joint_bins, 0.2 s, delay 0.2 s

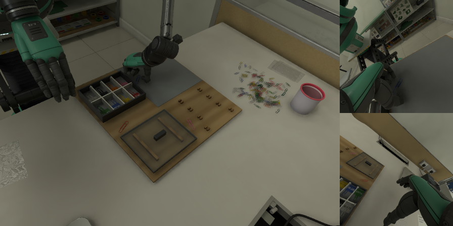R joints 115 28 -85 125 -112 97 -85, 430 9 207, 0 0 -100, 100 0 0, 96, tips 15 -12 123, 21 106 124, 4 106 125, -13 107 122, -28 104 102. L joints -49 120 37 108 125 -85 -136, 353 295 17, -3 0 -100, 97 24 -3, 16, tips 17 -25 106, 17 -69 108, 6 -43 74, -10 -40 66, -21 -39 59. Torso joints 162. Camera 892 -104 609, -43 49 -75, 64 76 13

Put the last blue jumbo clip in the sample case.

128 128 128 128 128 128 128 255 128 128 128 128 128 128 128 128 128 128 128 128 128 128 128 126 129 128 127 128 130 127 24 128 128 128 128 130 128 128 128 128 128 128 128 128 128 128 128
